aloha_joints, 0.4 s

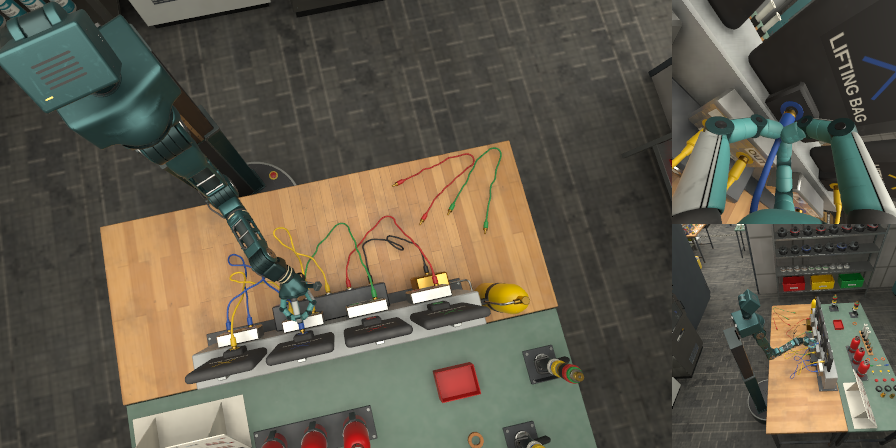R joints 4 5 102 21 -55 56, 610 -58 261, 85 -41 -34, -23 -85 47, 4, tips 0 -10 137, 4 2 132, -13 8 137. Torso joints 813. Base. Camera 571 113 1482, -11 9 -99, 62 78 0
[0.074, 0.080, 1.780, 0.363, -0.954, 0.973, 0.02, 0.000, -0.010, 0.137, 0.004, 0.002, 0.132, -0.013, 0.008, 0.137, 0.813, 0.000, 0.000, 0.000]

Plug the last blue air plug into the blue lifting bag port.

[0.079, 0.102, 1.760, 0.368, -0.942, 0.961, 0.17, 0.000, 0.016, 0.111, -0.023, -0.012, 0.101, 0.019, -0.010, 0.098, 0.813, 0.000, 0.000, -0.001]
